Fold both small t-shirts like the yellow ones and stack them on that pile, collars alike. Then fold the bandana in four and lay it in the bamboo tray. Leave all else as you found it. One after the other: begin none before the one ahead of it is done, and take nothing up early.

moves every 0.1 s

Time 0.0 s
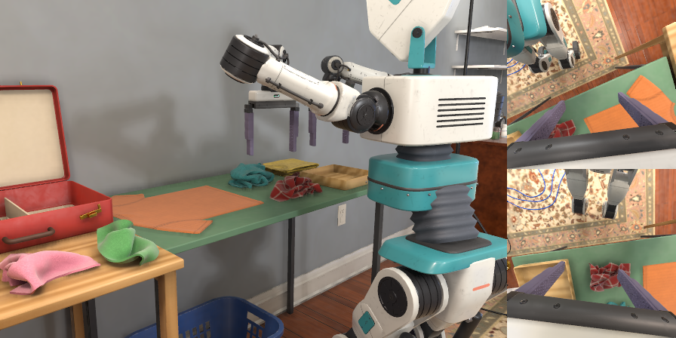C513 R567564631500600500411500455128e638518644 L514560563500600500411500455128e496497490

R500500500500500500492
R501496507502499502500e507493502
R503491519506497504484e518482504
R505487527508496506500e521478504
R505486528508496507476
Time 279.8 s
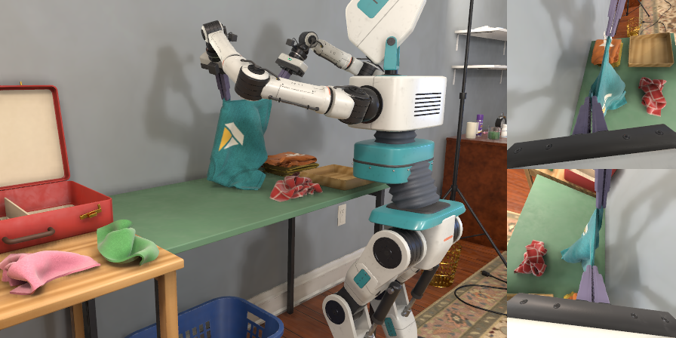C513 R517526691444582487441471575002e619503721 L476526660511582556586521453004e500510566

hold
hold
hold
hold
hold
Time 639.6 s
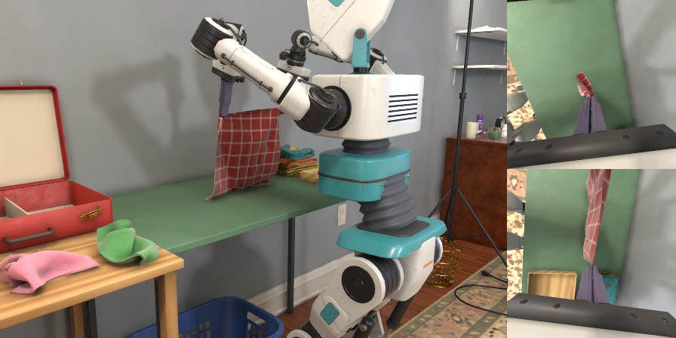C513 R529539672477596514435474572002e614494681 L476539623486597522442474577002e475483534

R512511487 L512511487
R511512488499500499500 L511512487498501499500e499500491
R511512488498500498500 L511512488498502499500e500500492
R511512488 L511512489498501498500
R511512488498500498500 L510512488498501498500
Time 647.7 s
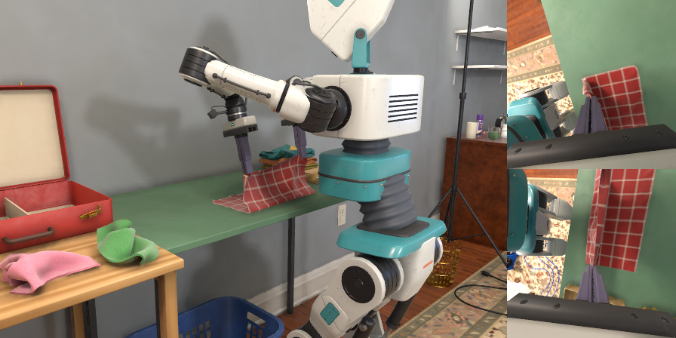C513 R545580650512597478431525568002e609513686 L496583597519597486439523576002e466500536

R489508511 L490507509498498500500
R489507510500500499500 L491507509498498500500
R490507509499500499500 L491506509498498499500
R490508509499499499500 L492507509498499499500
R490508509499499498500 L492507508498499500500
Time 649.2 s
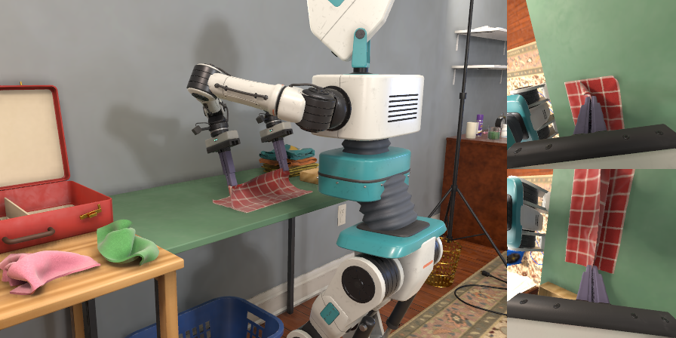C513 R530596664522594473432535565002e590522681 L483597610524594476435534568002e469510555

R494512506500499498500 L495511505498499500500
R494513505499500498500 L495511505498499500500
R494513505 L496512505498499499500
R495513505499500499500 L496512504
R495513505 L496512504498499500500
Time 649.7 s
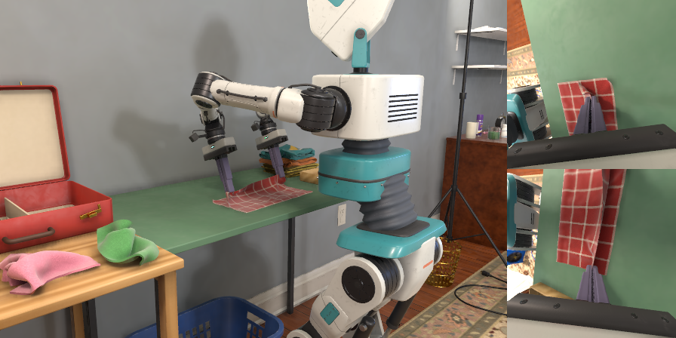C513 R527603667525593472433538564002e584527678 L481603613526593473434537565002e470516560

R496513504500500499500 L496511504498499500500
R497508503500500499500 L498507502
R499503501
hold
hold
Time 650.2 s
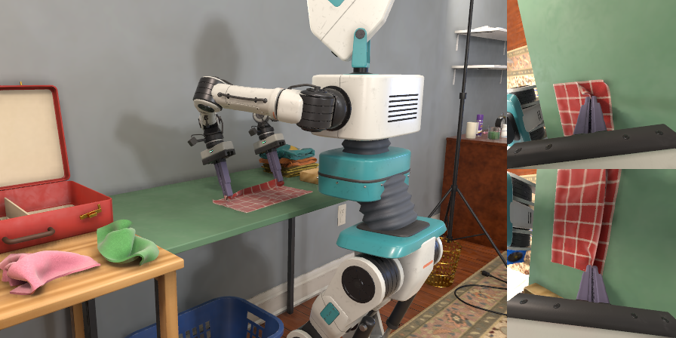C513 R526606668526592472433539564002e581529676 L480606613526592472434538564002e471518562

hold
R499499502499500499515 L498500502500499499514
R497499503499500499516 L497500503500499499516
R496501503500500501500 L496501503500501500500
R496501504502500502500 L494502503501502501500
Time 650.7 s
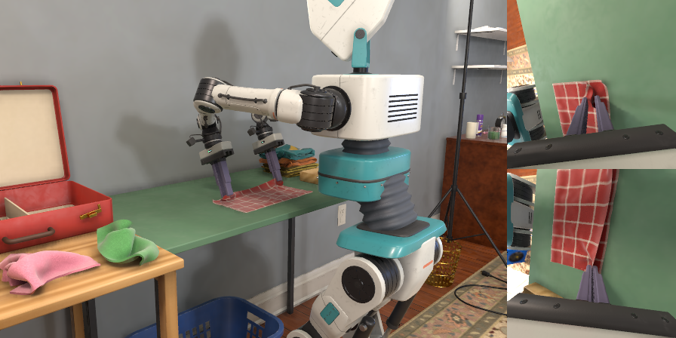C513 R525606669527592471434540563002e580530676 L479606614527592472433539564017e472519563

R496501505503500502500 L493501503503502502500
R495501505503500503500 L493501503504503502500
R496501505503500503500 L493501503504503502500
R496501505503500503500 L494501502504503502500
R496501505504500503500 L493501502504503503500
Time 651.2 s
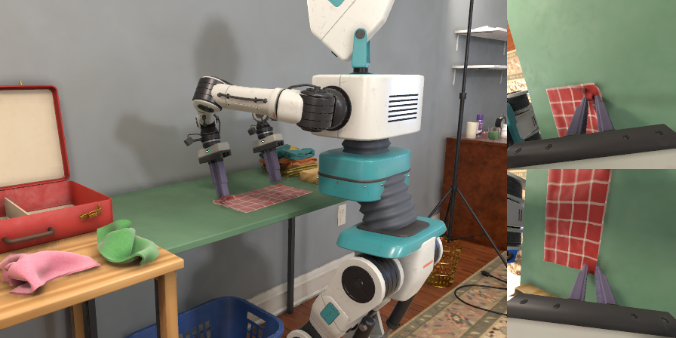C513 R523607672522595476432532566018e581529676 L475607616522595477436532570018e471518562

R496501505504500503500 L493501502504503503500
R496501505503500503500 L493501503504503503500
R497500504503500503500 L493500502504502502500
R497500504504500504500 L492500502504502502500
R497500505504500504500 L492501502504502503500
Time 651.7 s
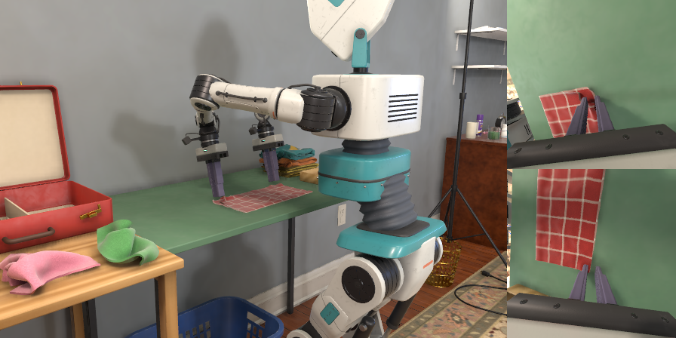C513 R521607674516597483430523567018e583527678 L471607617516597483438523575018e469517558

R496501505503500503500 L493501502504502503500
R496500505503500503500 L492501501503502503500
R496500504503500503500 L492500502503502503500
R497500504503500503500 L492499502504503503500
R497497504503498503500 L492497502504504502500
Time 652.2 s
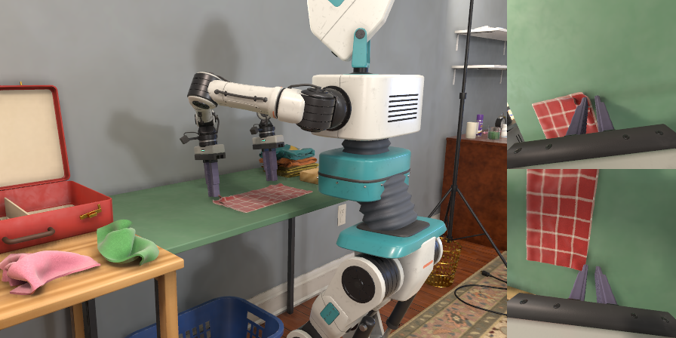C513 R519608677510599489429515569018e585526679 L466608618510599489440514579018e468515555

R497494503503497503500 L493495501503505502500
R497493504503497503500 L492494502503506502500
R497494504502496503500 L492494502503506502500
R496493503502496503500 L493494502503506502500
R497493502502496502500 L493494501503506502500
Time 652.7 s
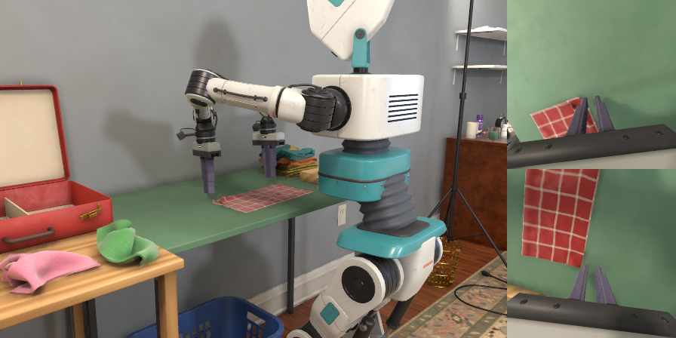C513 R517605679506600494424508565018e588523680 L463605619506600494448508585018e467513552

R498496502 L495496501
L499499500501501501500
R500501500500500501500
L500500500
hold
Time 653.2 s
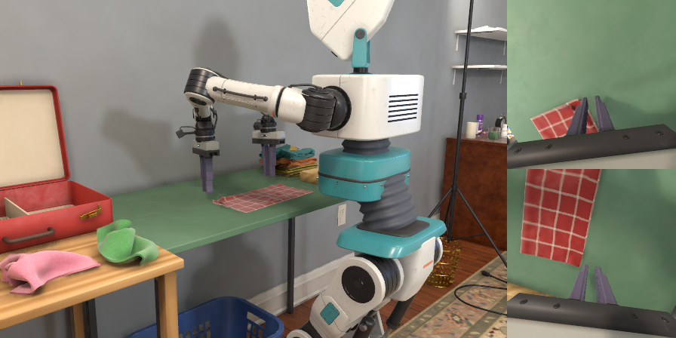C513 R517603679504600496422505563018e588523681 L461603619503600496452505587018e467513551

R500498499500499500503 L500499500500501500503
R502492490501494500500e501491500 L502492500500506499500
R504485480502488501505 L504485500500511499505
R505483476502485502500 L505482499500513500500
R505484476501485502500 L505483499501514500500
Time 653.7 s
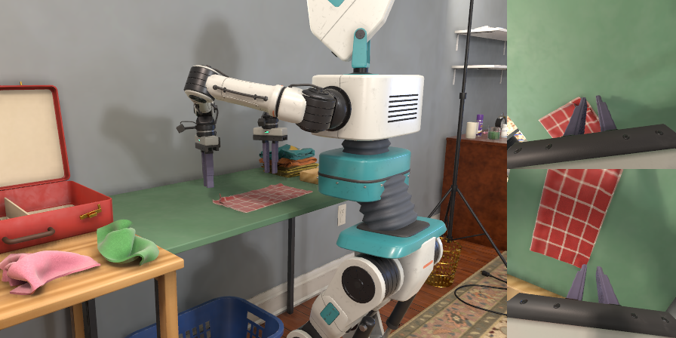C513 R518598672502600499414503550023e590518681 L462598619504600496464505593023e467510550

R504487476501485502500 L506486500500514499500
R504490475501485501504 L506490500500513499503
R504493475501487501500 L506493500500512499500
R503495474501488500500 L506495499500511499500
R503496474501489500500 L507496499501511500500
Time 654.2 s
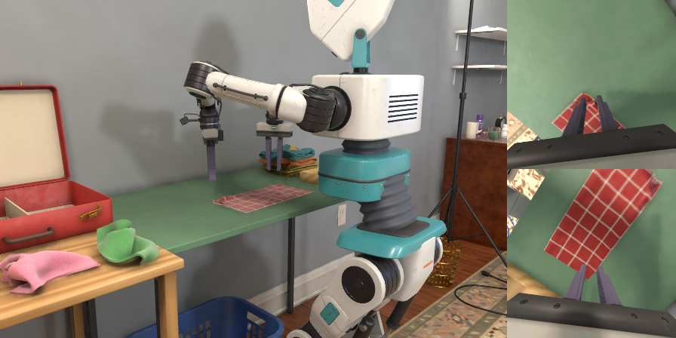C513 R520593660499600501404499528027e591515681 L465593619504600496486505599026e467508549

R503496474501489500500 L507496500501511500503
R504496474501489501500 L508497500500511499500
R504497474500489500504 L508497500500510499500e502494501
R503498474500489500500 L508497500500510500500e502494500
R502498474501489500505 L508497500500511500503
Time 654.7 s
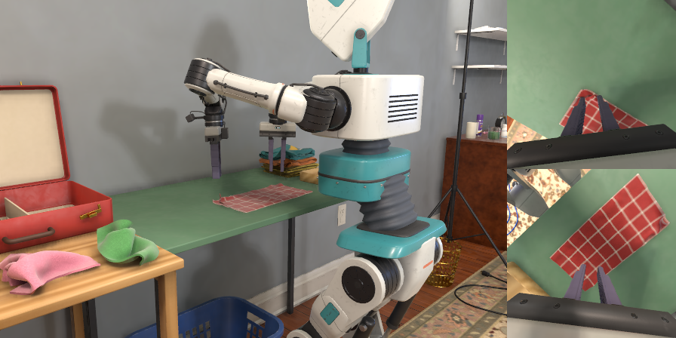C513 R522591644498600503400498505031e588513679 L470591619503600496508504600029e467506549

R502498474501489501500 L509498499500511499500
R501498475501489501500 L509499499501511499500
R500498475501489500500e487494491 L509499500501510499500
R499498475501489500503 L508498500500510500503
R498499476501489500500 L509499500500511500500
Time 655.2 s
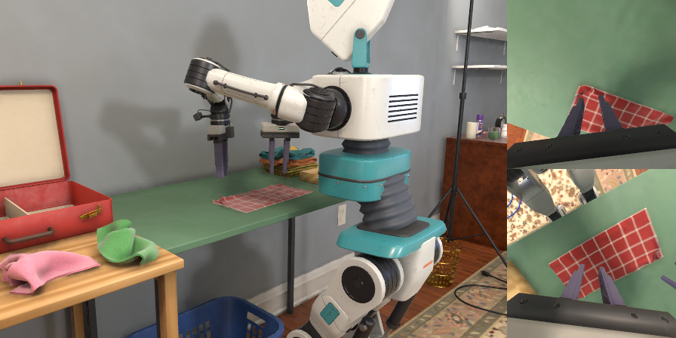C513 R522590630496600505401497484035e581510675 L475590619504600496528503596035e467506548

R497500477501489501500 L509500500501511499500
R495501477501490500500 L508501500500511499500
R494501476501491500500 L508501500500511500500
R494502476501491500500 L509502500500510500500
R493503477501491500503 L509502500500510499503
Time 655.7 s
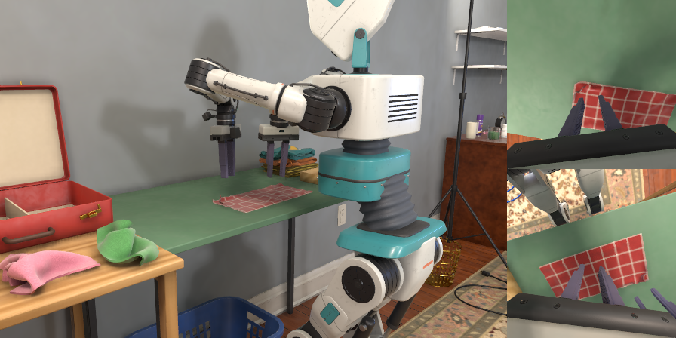C513 R520590617495600507406497465035e572510668 L479590619503600495548503588035e468506549

R492504477501491500500 L509503500501511499500
R491504476501491500500 L509504500501511500500
R490504476502491500500 L509505500500511500500
R488505477502491500503 L509506500500511499500
R487506477501491500500 L509507500500510499500
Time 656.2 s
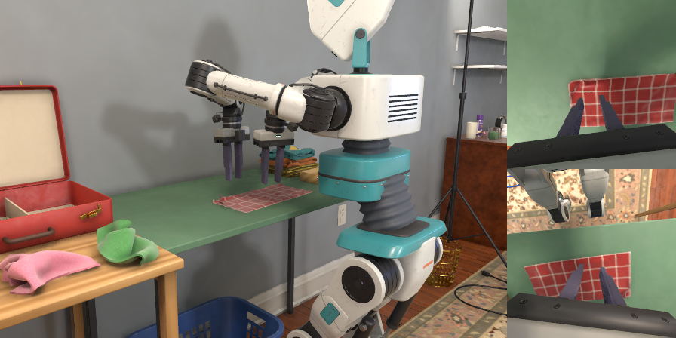C513 R514593604494599509414500450039e562512657 L484593619503600495565501576038e468508550

R487507476501491500500 L509507500500510500500
R487507476501491500500 L510507500500511500500
R487507479501491500500 L509507500501510500503
R491505487 L505504500501506500500
R497502496500498501500
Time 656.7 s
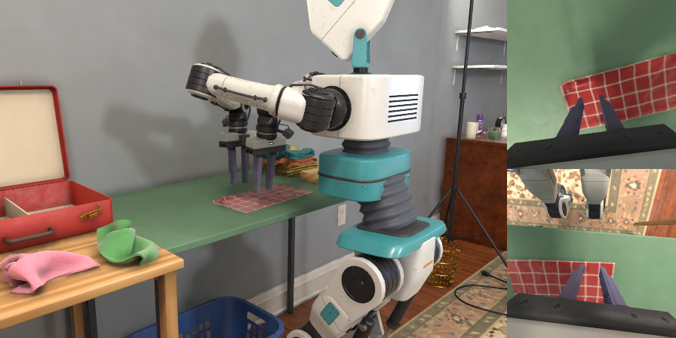C513 R508596593494599510422501437039e555514646 L489596619502600496577501564038e468510552

R500500500
hold
hold
hold
B502500505
B506500519
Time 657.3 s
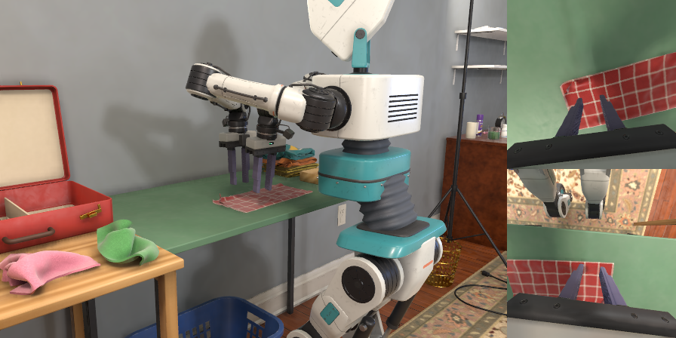C513 R508596593493599510423501437039e554514647 L489596619503600496577501564041e467510551

B511500535
R499500499 B513501543
B512501537
B507500521
hold
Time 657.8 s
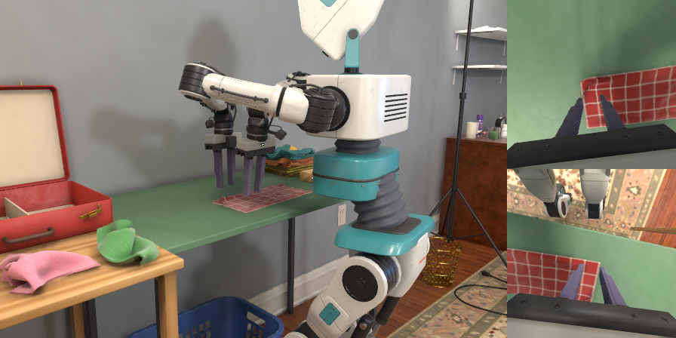C513 R499596586492599509431501427039e540514645 L477596609503600496568500573041e465510540

R501500501
hold
hold
hold
hold
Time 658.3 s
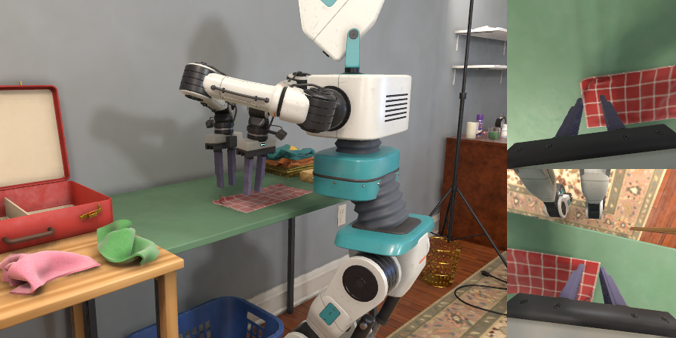C513 R500596586491599509431501428039e540514645 L478596609503600496569501573041e465510540

R500504500 L503507502
R500508500499500499500 L506513504500500500497
R501510500 L506515504
R501509501499501499500 L505513503500501500500
R500508500 L504512503
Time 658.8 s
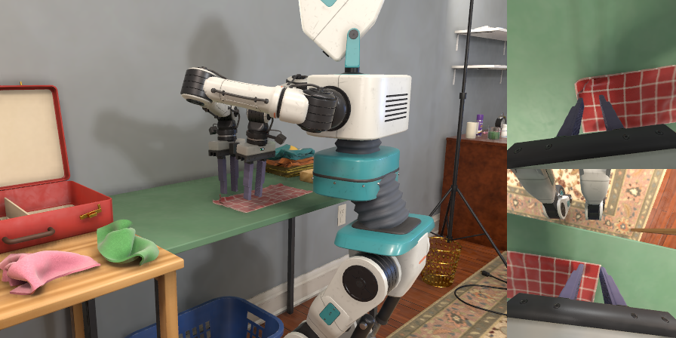C513 R500600586493599508430501428039e540517646 L481603611503600496569501572038e465512543

R500508500499500499497 L503510502
R500508500499500499497 L501508501
R500508501 L500507501
R499508502499500499500 L497506502
R497507503 L495505503
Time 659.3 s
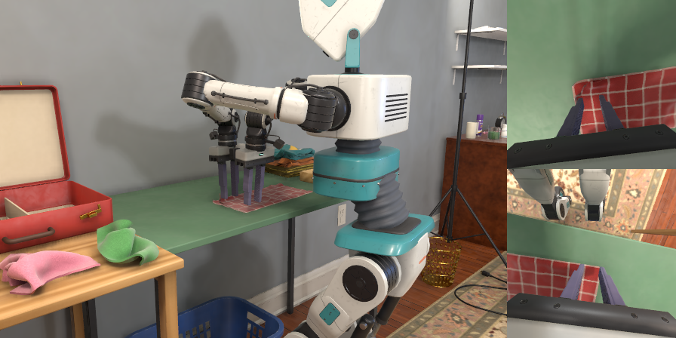C513 R500605587495600506430501428036e540520646 L480607612503600496569501572038e465515545

R496507504 L492503503
R495506505499500500500 L490503504
R495506505 L490503504
R496506505 L491503505
R496505504 L491502504
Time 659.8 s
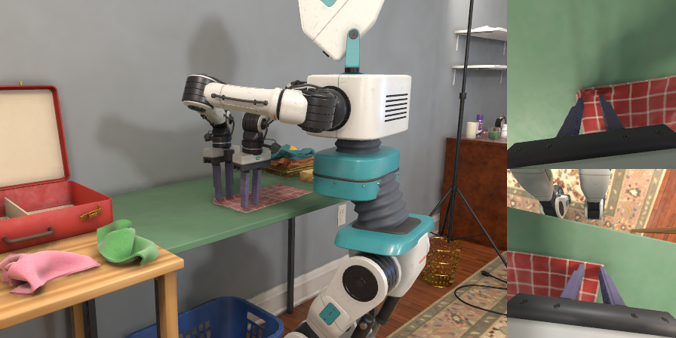C513 R497608589495600505430500428036e540522647 L475608614503600496569501572038e466517546

R496504504 L492502504
L495502503501500500497
L498501501501500500496
R500500500 L500500500500500500509
hold
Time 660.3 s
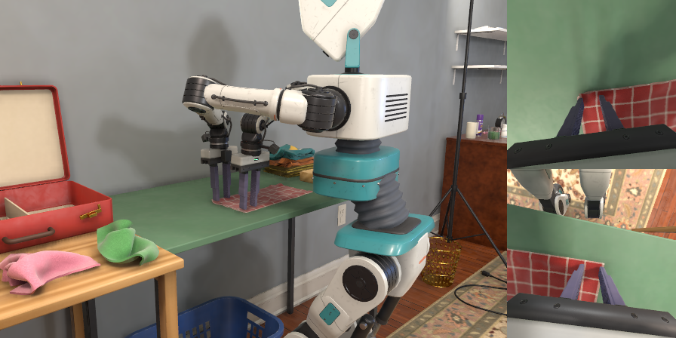C513 R497609590495600505431500428036e540523648 L474609615504600496569500572034e466518546

hold
hold
hold
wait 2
R500501500
R500502500 L500502500
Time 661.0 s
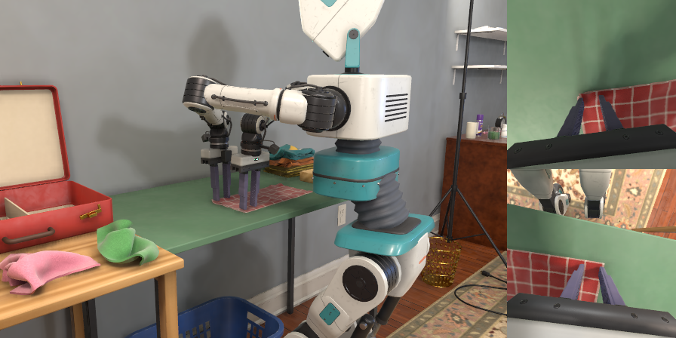C513 R497609590495600505430500428036e540523648 L474609615504600496569500572037e466518547

R500503500 L500504500
R500504500 L500505500
R500504500 L500505500
R500503500 L500504499
R500503500 L500504499
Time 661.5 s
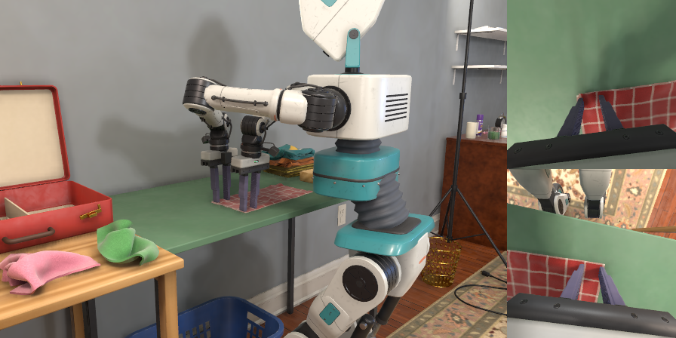C513 R497611590495600505430500428036e540524648 L474611615503600496569500572037e466519547

R499504500500500499500
R500504501
R500504501
hold
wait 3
R500504501501500500496 L500504499499500500494
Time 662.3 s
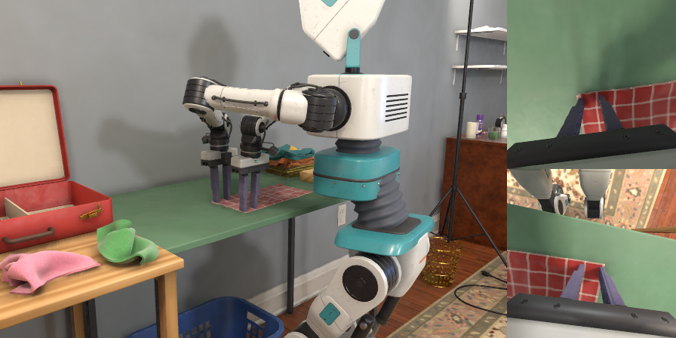C513 R496611590495600505430500428035e540524648 L474611615503600497569500572037e466519547

hold
R500503501
hold
R500504501
hold
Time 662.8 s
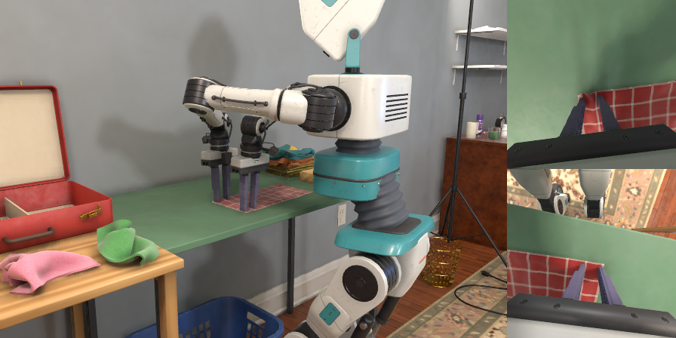C513 R496611590495600505430500428032e540524648 L474611615503600497569500572031e466519547

R500504501500500499495 L500504499500500500496
hold
hold
R501503501501500500500
R501503501501500500495 L500503498499500499494
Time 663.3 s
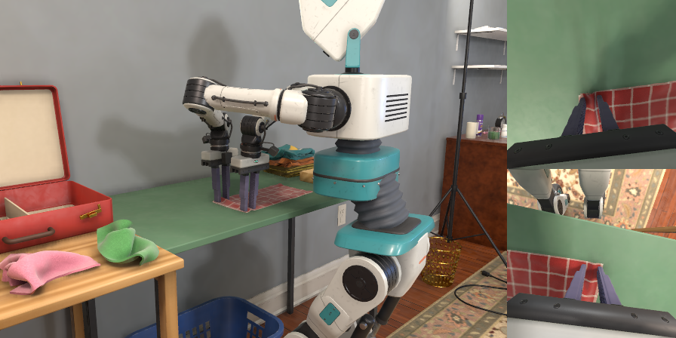C513 R496611590495600504430499428022e540524648 L474611615503600497569500572022e466519547

R500504501
L500504499
L500504499499500500500
R501504501501500499495 L500504499499500500496
hold
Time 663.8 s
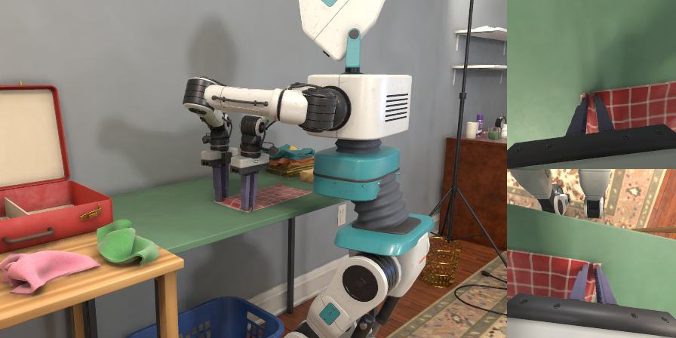C513 R496611590495600505430500428018e540524647 L474611615503600497569500572018e466519547

hold
hold
R500504501500500500495 L500505498500500500494
hold
R501503501 L500504498
hold
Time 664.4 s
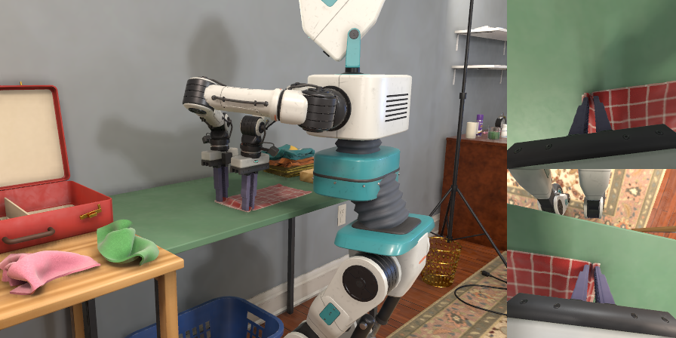C513 R496611590495600505430500428013e540524648 L474611615503600497569500572013e466519546

R500504501501500499496 L500505498499500499497
L500505498499500499505
R500504501500500500500 L500504498499500500509
L500505499
R501504501500500500497 L500505499499500500497
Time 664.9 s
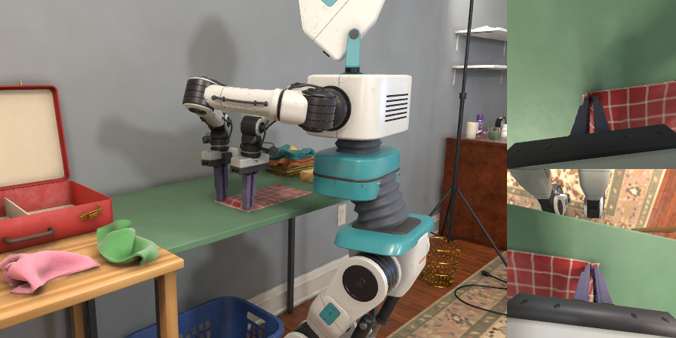C513 R496611590495600505430500428008e540524648 L474611615503600497569500572008e466519547

hold
R501504501501500499504
L500504498499500499504
L499505498499500499514
L499505498499500500504
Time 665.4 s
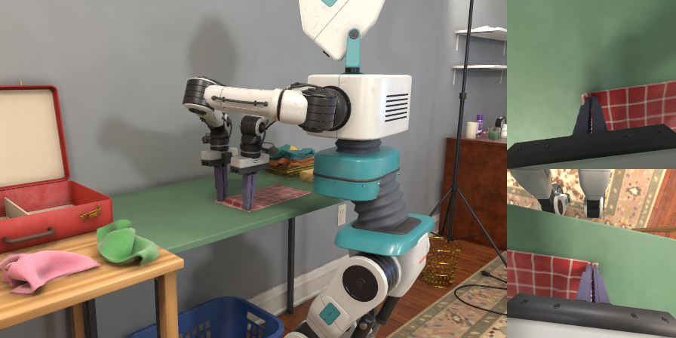C513 R496611590495600505430500428003e540524647 L474611615504600497569500572007e466519547

R501504501500500500495
L500504499499500500491
L500504499499500499491
L500504498500500499495
L500505498500500500500
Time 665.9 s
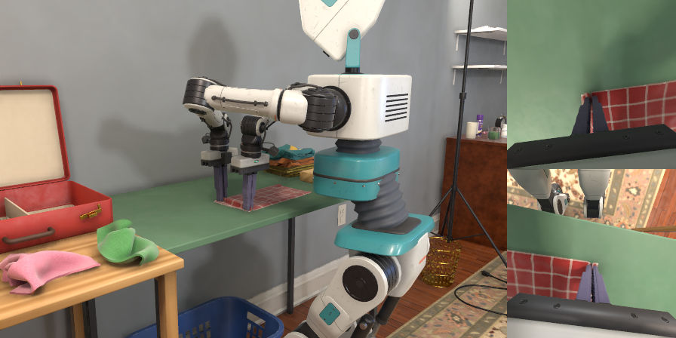C513 R496611590494600505430499428003e540524648 L474611615504600497569500572006e466519547

hold
hold
hold
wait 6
R502498502501499499500 L501498499498500499500
R503491504 L502492500
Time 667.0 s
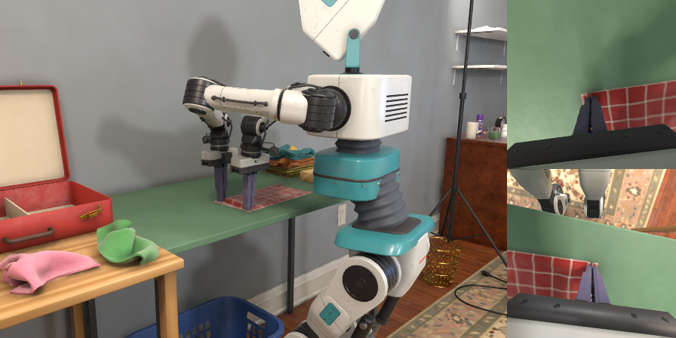C513 R497610590495600505430500428003e540524648 L474610615504600496569500572003e466519547

R503487504501500500500 L502487503499500499500
R504486503 L503486503
R504486503501500500500 L503486503499500499500
R504487504 L504487504498500499500
R504488505 L504487504
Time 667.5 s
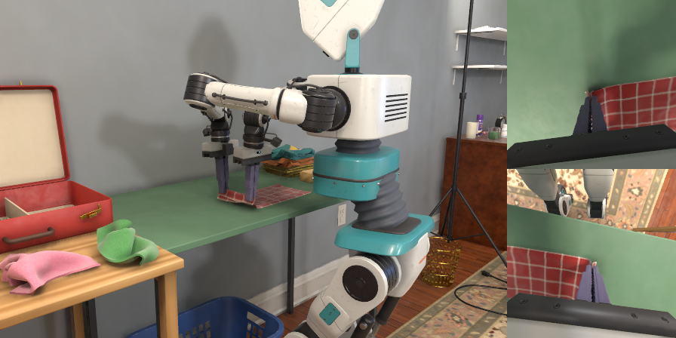C513 R499603592495600507431501428003e541519650 L475603617505600494569501572003e467516549

R505487505499500501500 L504488504499500501500
R505487505 L504488505
R505488506 L506488506499501501500
R505489506499500500500 L506488506499501501500
R506489506499500501500 L506488506499500501500
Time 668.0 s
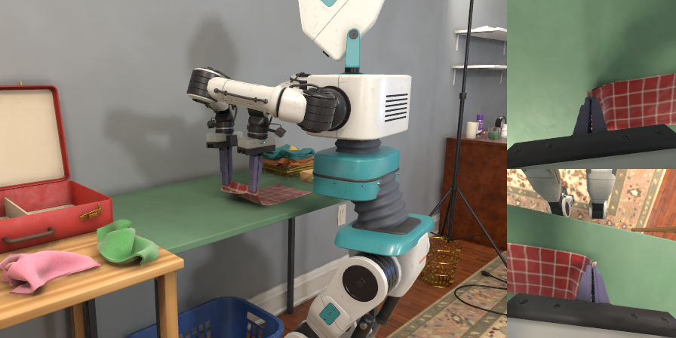C513 R501596596493600505431499428003e544515655 L478596619504600492570503571003e469512552

R507489506499500501500 L506488507499500501500
R507489507499500501500 L506489507499500501500
R507490507 L507491507499500501500
R507492507499499501500 L508492507499500501500
R508493508 L508492508499500502500
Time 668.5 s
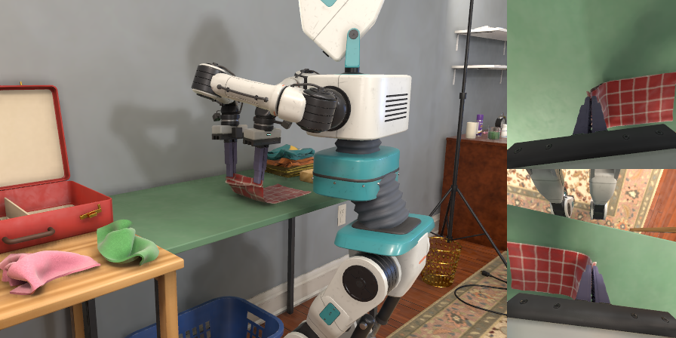C513 R505590599491600503431496428003e549512661 L482590623502600490570506571003e471509557

R508493509499500501500 L508493509498500502500
R508493509498500501500 L509493509498500502500
R509493509498500502500 L509493509
R510494510 L510494510499500502500
R510494511499500501500 L510494511498500502500
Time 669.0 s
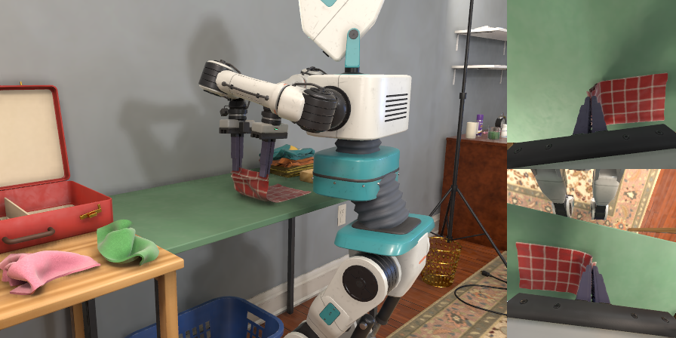C513 R510586604488599501431492428003e555510669 L487587628498599488569510571003e476507564

R511495511498500501500 L510495512498500502500
R512495511498500502500 L511495512
R512496512 L512496512499500502500
R511497511499500501500 L511497511498500502500
R507498507 L507498507
